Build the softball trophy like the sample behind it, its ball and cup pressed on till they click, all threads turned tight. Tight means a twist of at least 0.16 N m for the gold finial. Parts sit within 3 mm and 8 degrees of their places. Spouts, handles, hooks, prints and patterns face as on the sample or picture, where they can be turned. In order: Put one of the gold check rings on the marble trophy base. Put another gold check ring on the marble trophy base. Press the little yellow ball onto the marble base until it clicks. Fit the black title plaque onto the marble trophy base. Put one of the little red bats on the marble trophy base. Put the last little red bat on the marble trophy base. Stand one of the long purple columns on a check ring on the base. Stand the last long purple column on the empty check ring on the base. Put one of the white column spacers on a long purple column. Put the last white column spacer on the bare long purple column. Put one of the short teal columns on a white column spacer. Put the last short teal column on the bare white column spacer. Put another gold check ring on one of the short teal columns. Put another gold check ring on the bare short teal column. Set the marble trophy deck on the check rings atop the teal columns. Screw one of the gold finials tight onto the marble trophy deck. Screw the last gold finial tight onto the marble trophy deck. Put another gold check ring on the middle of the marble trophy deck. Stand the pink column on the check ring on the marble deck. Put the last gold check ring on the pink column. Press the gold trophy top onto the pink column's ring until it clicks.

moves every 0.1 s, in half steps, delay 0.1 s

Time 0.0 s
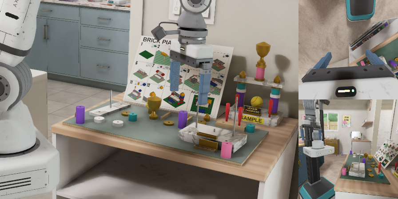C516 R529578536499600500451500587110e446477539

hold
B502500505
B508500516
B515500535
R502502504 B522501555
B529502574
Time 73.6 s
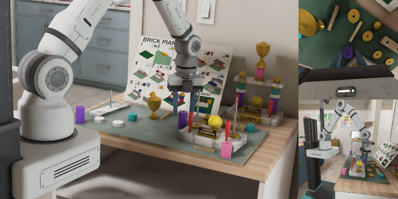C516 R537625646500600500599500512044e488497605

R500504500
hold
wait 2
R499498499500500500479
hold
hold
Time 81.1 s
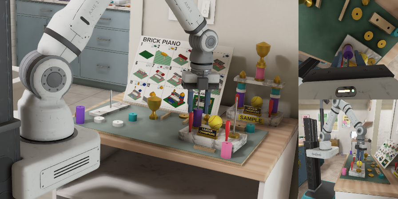C516 R547617628500600500599500511040e490493594

R500442500
R500422500
R500416500
R499428499
R493448502
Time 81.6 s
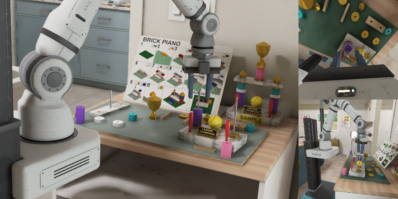C516 R547603628500600500599500511044e483487590

R482466505
R452480510
R424490513
R401496517
R390502520
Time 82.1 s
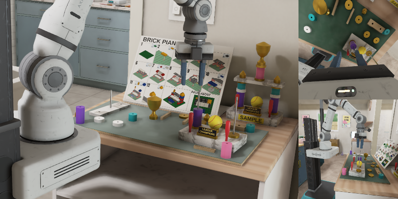C516 R538594630500600500599500511044e474483587

R387508520
R386510522
R386512522501498501500
R386514522
R387518520
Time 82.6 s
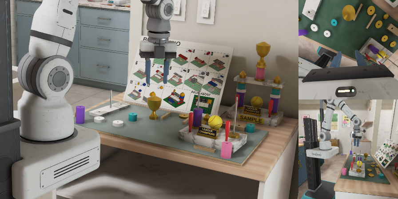C516 R510596636501600500599499511044e459478584

R387520520
R389522521
R389526521
R389530521
R389532521
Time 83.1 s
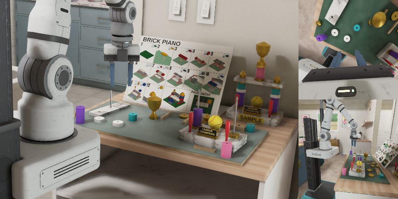C516 R482601641501600500599499512044e450476583

R393538520500500503500
R399544520
R417548518
R437548514
R465540508
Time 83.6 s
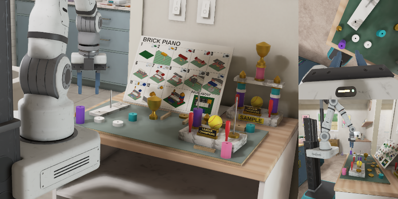C516 R457611646501600500599499512044e445477591

R485530505
R496514502
hold
hold
R500500500
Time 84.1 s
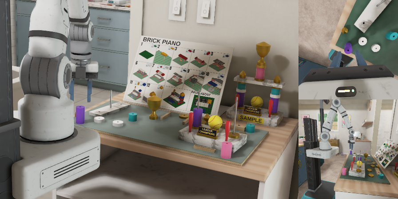C516 R452617647500600500599500512044e444480597

hold
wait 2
R499508501
R500520503
R500532503
R501536501
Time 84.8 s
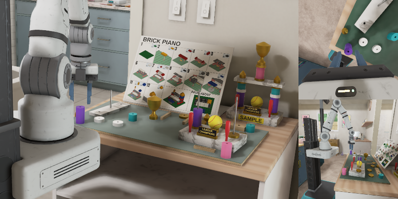C516 R452620647500600500599500512044e445480599

R500530500
R500520500
R500510500
hold
hold
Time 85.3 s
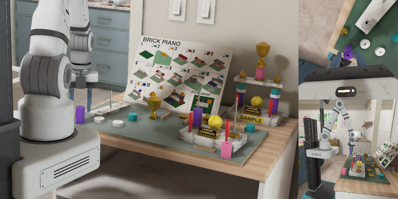C516 R452626647500600500599500512044e445483606

hold
R500500500500500500479
hold
hold
hold
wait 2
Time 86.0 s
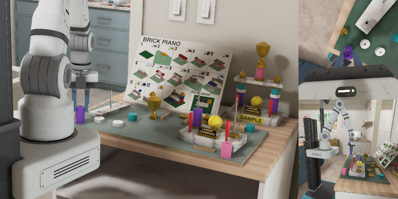C516 R452626647500600500599500512027e446483606

hold
R499498499500500500495
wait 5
R503486500
R507470498
R524450492
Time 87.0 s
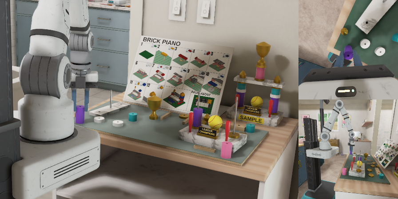C516 R452625647500600500599500512027e445483605

R545436485
R570432478
R587434472
R597442470
R601446469
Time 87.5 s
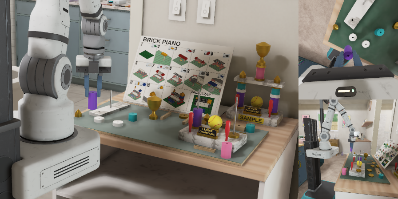C516 R464610643499600500599501512027e447477589

R605452467
R607456466
R608458467
R608460467
R608462467
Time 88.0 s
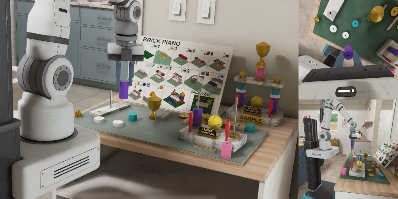C516 R490598635499600500599501511027e451475579

R608466467
R609468466
R611468467500500497500
R612468466
R612470466
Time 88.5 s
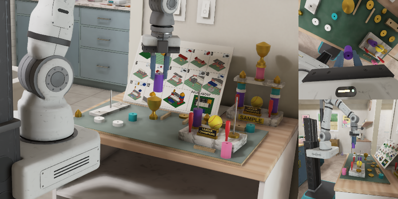C516 R517589626499600501599501511027e458476578

R612474466
R612476466
R612476466
R612478466499500499500
R611482467
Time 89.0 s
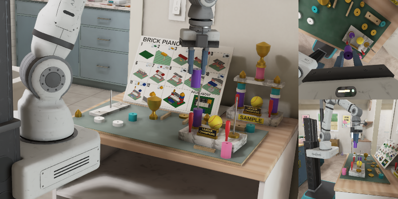C516 R545582617499600501599501511027e471480579

R608486467
R595492472
R579500475
R552508483
R529510489
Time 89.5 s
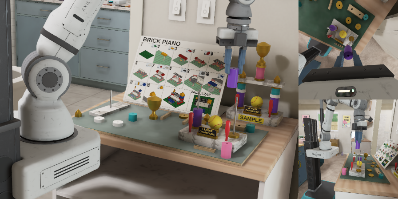C516 R570579609499600500599501511027e488487580

R511508497
hold
hold
hold
hold
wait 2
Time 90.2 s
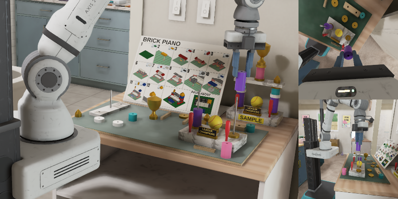C516 R574581608500600500599500511027e491489580

R497506511
R496514521
R495522523
R498526514
R499526504
R500522503
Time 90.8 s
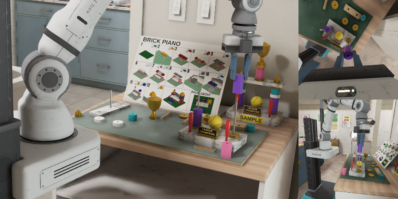C516 R574585612500600500599500511027e492490582

R500516500
R500514500
hold
R500504500
hold
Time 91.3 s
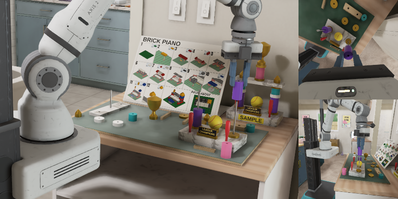C516 R574589612500600500599500511027e493492583

hold
R500510500
R500524500
R500544500
R500560500
R500586500
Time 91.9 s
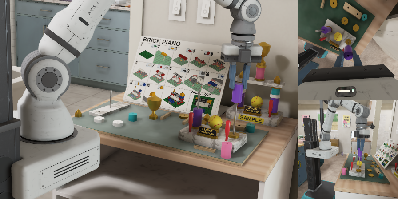C516 R574591612501600500599499511027e494492583

R501600501
R499568499
R499560499
R500556500500502500500
R500544500
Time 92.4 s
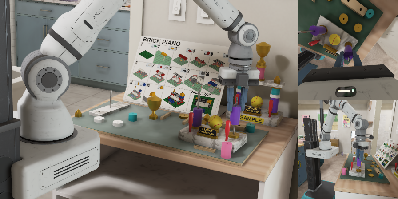C516 R574610612500600500599500511027e501498586

R499526499
R500518500
hold
R500502500
hold
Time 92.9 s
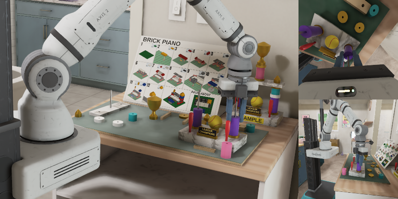C516 R574617612500600500599500511027e504501587

hold
R500500500500500500513
hold
hold
hold
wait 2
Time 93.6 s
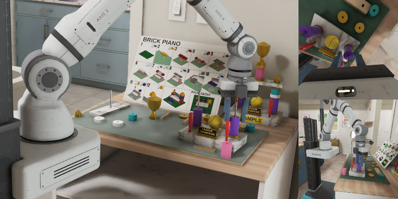C516 R574618612500600500599500511040e504501587

R500500500
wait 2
R500486500500500500509
R500466500
R499436499
R499416499
R500410500
R497420500
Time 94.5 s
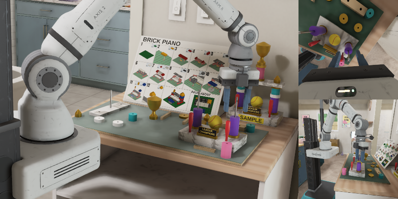C516 R574607612500600500599500511049e500497585

R485440505
R469454512
R438470522
R412482532
R394492537
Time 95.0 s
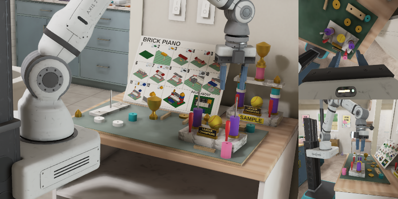C516 R568592614500600500599500511049e490490584

R388502540
R388510540
R388516540
R388520540
R388526540
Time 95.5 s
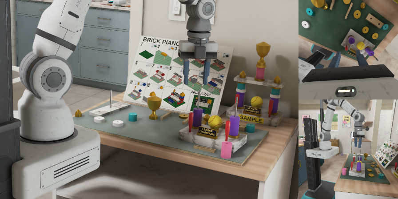C516 R540593624501600500599499511049e473482584

R391530540501498501500
R392534538
R395540538
R395544538
R398552538
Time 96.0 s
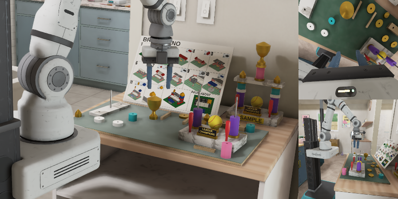C516 R513600635501600500599499511049e462479586

R401558535
R409568532
R420574529
R441578521
R461572515
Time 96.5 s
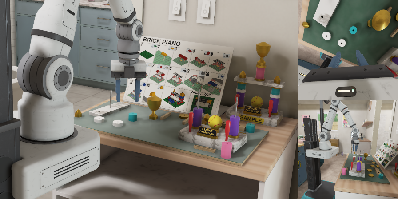C516 R489616643501600500599499511049e460481596

R480556509
R492536503
R499516501
R500504500
hold
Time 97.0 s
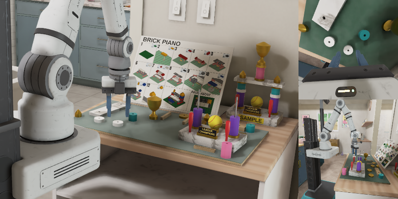C516 R483628645500600500599500512049e462487607

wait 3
R500500500
hold
hold
R500508500
R500518500
R500528500
R500530500
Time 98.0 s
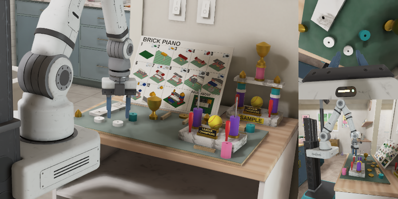C516 R483630645500600500599500512049e463487608

R500524500
R500516500
R500508500
hold
hold
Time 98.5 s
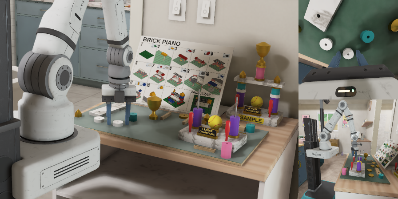C516 R483635645500600500599500512049e466491613

hold
R500500500500500500480
hold
hold
hold
hold
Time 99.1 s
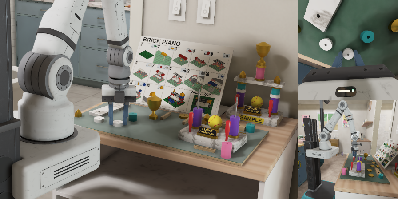C516 R483636646500600500599500512035e466491613

hold
R500498500500500500494
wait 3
R500488500
R503472500
R514446494
R529428489
R549418483
